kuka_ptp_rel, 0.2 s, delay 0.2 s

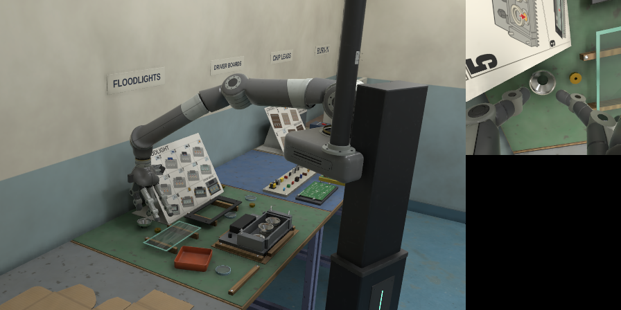R joints -18 89 43 49 145 -67 65, 641 407 81, -1 0 -100, -99 -16 1, 40, tips 0 -33 176, 30 124 157, 0 31 178, -30 124 157. Torso joints 987. Base. Camera -852 1114 830, 76 -57 -31, -59 -81 4

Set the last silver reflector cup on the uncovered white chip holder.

PTP_REL {A1 -0.57, A2 1.52, A3 -0.01, A4 -1.81, A5 -0.17, A6 0.23, A7 -0.68}
